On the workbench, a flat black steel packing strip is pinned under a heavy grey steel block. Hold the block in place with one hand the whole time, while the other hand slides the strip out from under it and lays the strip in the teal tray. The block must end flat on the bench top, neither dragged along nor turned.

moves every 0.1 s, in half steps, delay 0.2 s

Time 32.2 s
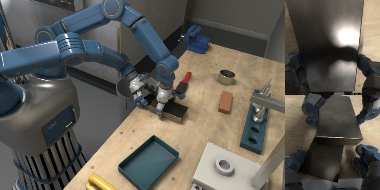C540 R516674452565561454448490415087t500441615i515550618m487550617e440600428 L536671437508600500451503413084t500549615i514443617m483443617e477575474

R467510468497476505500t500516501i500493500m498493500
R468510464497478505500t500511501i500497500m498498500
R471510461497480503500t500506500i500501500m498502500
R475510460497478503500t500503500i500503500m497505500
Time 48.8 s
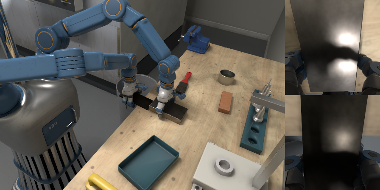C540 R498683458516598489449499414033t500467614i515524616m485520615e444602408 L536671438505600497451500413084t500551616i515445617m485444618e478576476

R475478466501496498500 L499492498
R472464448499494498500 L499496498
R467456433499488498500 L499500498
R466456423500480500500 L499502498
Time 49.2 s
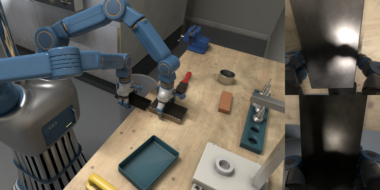C540 R493680453518598491454500411030t500469613i515524616m485519615e443597401 L536671438505600497451500413084t500551616i515445617m485444617e478577476

R467458418500474500500 L499504498
R469458420500472500500 L499506498
R471458419500470500500 Li501518500m500516500
R477462417500468500500t500511497i502486494
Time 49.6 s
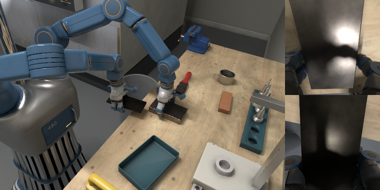C540 R486672436520598494469500405030t500469613i514525616m484519615e437586383 L536671437506600497451500413084t500550616i515444617m485444617e478577476

R484464419500468500500
R494470420500468500500
R506474423500468500500
R518480423498468501500e467512445
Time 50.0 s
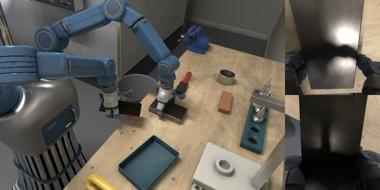C540 R481664418521598499492500400030t500469613i515525616m484519615e427579366 L536672437506600497451500413084t500550616i515444617m485444617e478577476

R529484424500466500500e475524451
R539490423500466500500
R546494425499464498500
R549494427499464498500
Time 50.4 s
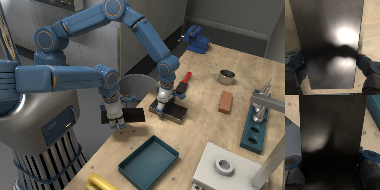C540 R486661400520598504518500402030t500469613i515525616m485519615e419581354 L536672437506600497451500413084t500550616i515444617m485444617e478577476

R549494427499464498500
R549494427499464498500
R549494428500466500500
R547494429500468500500
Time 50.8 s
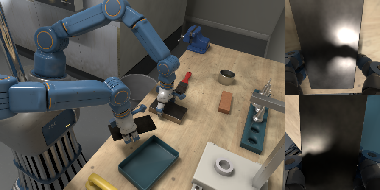C540 R497661384518598509544500410030t500469613i515525616m485519615e418589348 L536672437506600497451500413084t500550616i515444617m485444617e478577476

R545494436501468498500
R539494442499472498500
R532494453499476498500
R524494463499482498500 L500506500
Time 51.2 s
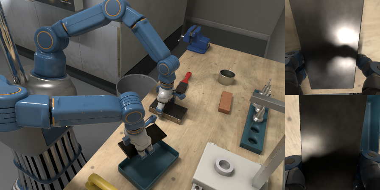C540 R507661369515598514565501424030t500469613i515525616m485519615e422598349 L536672437506600497451500413084t500550616i515444617m485444617e478577476

R517494474499488498500
R510494486499494498500
hold
Ri501485493
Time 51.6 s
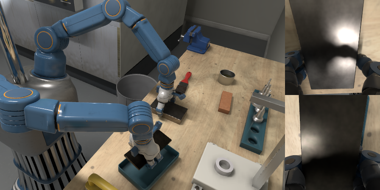C540 R512660361514598515574500432030t500469613i515525616m485519615e427603353 L536672437506600497451500413084t500550616i515444617m485444617e478577476

hold
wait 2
R499496498
R501500498
hold
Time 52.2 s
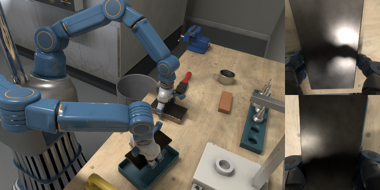C540 R512660361514598515574500433030t500469613i515524616m485519615e427604353 L536672437506600497451500413084t500550616i515444617m485444617e478577476

hold
Li502518501m499516501
hold
R500498500
R501512502497498503500
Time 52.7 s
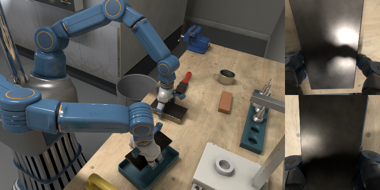C540 R512661361514598515574500433030t500469613i515524616m485519615e428604353 L536672437506600497451500413084t500550616i515444617m485444617e478577476

R501528502492498509500
R501538502487498512500m500493498
R501536502485500513500
R498530501485500513500
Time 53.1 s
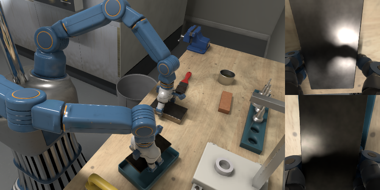C540 R512666361509599511575500433030t500469613i515524616m485519615e430606356 L536671437506600497451500413084t500550616i515444617m485444617e478577476

R498522499488500510500
R499510498494500506500
R500500500t500510497m500491496
hold
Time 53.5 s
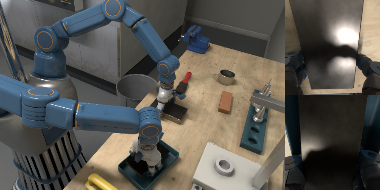C540 R512673361500600501575500433030t500469613i515524616m485520615e435610363 L536671437506600497451500413084t500550616i515444617m485444617e478577476

hold
R500494500t500508498i501488495m500494498
R500496500500500500500t500503499i500495498m500498499
Rt500499500i499500500m500501500
R501494502t500499500i500501500m500501500
R501490502t500499500i500501500m500501500
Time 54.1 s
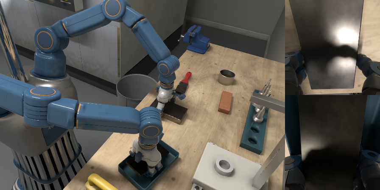C540 R512673361499600500575500433031t500469613i515524616m485520615e436611364 L536671437506600497451500413084t500550616i515444617m485444617e478577476

R500488500t500499500i501500499m500502500
R500488500t500496500i501504499m500506500
R500488500t500488501i501514500m499517501
R500486500t500482502i501520500m499525501
